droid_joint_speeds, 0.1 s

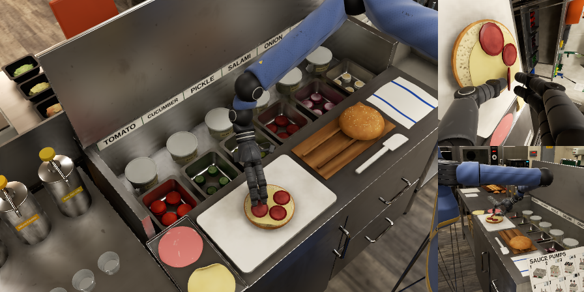R joints 87 40 -109 100 -43 40 35, 645 -21 179, -45 66 -61, -33 51 80, 13, tips 0 -19 176, 15 16 178, -15 17 178. Torso joints 788. Base. Camera 379 702 1369, 30 -57 -77, -92 -39 -7

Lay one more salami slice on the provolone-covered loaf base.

[0.05, 0.03, -0.02, -0.07, -0.06, 0.10, -0.08, 0.90, 0.000, 0.000, 0.000, 0.000, 0.000, 0.000, 0.000, 0.000, 0.000, 0.000, 0.000, 0.000, 0.00]
